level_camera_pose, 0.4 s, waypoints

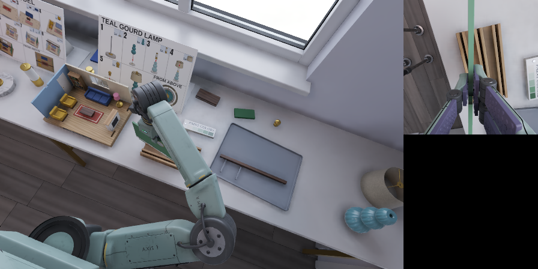R -70 732 328, 0 100 -1, 53 1 85, 5. Base. Camera 911, 11 90 43, 99 -12 0
R483683332500600499553501585005 B500500500

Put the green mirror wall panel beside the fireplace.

R469681341500600500584500554000
